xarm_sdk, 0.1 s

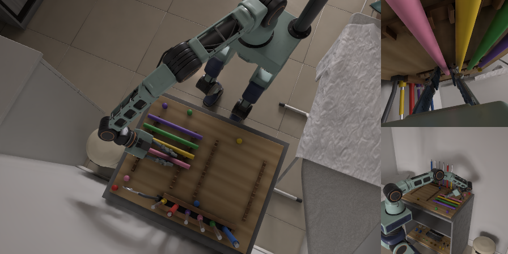R 614 17 47, -18 74 -64, -97 -23 0, 28. Base. Camera 647 159 1100, -17 -14 -97, -60 80 -1
arm.set_servo_cartesian([614.0, 17.3, 46.9, 179.6, 49.9, -76.8])
arm.set_gripper_position(174)
base.move(0.0, 0.0, 0.0)

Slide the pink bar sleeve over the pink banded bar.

arm.set_servo_cartesian([614.0, 17.3, 41.9, 179.7, 49.8, -76.8])
base.move(0.0, -0.2, 0.0)
